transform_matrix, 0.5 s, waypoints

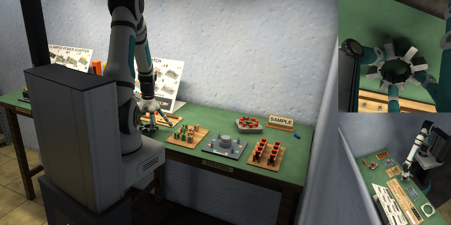R 420 206 33, 0 0 -100, 42 91 0, 49, tips 0 -29 144, 101 -33 140, 22 26 146, -22 26 146, -101 -33 140. Base. Camera -477 -632 644, 72 57 -40, 62 -78 0
matrix: -0.906 0.424 0.002 0.420 0.424 0.906 -0.001 0.206 -0.003 0.000 -1.000 0.033; gripper: 0.049; thumb: 0.000 -0.029 0.144; index: 0.101 -0.033 0.140; middle: 0.022 0.026 0.146; ring: -0.022 0.026 0.146; little: -0.101 -0.033 0.140
base: 0.000 0.000 0.000

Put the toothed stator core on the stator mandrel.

matrix: -0.515 0.857 0.000 0.445 0.857 0.515 -0.002 0.125 -0.001 -0.001 -1.000 0.070; gripper: 0.035; thumb: 0.000 -0.015 0.137; index: 0.100 -0.033 0.140; middle: 0.010 0.014 0.139; ring: -0.010 0.014 0.139; little: -0.100 -0.033 0.140
